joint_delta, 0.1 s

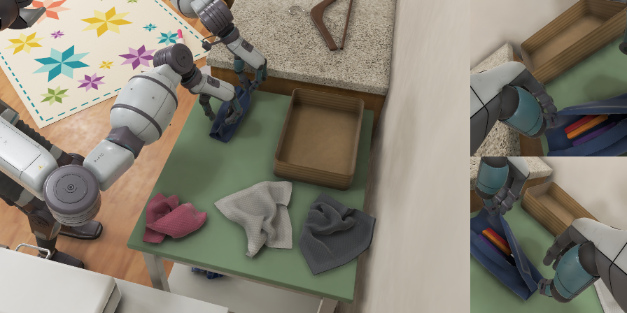R joints 99 22 -76 107 -142 87 -112, 719 115 94, 0 0 -100, 98 20 0, 27, tips 22 35 153, 30 82 154, 6 84 154. L joints 98 61 -75 108 52 -63 50, 772 296 77, -1 0 -100, -100 5 1, 0, tips 23 -51 151, 31 -69 154, 7 -64 152. Torso joints 402. Camera 1004 -855 1079, -16 63 -76, 97 23 -1

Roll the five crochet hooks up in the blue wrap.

R503501502493504496495502t499498501i500501501m500499501 L500490501485500502494500t502478491i498519492m500505497
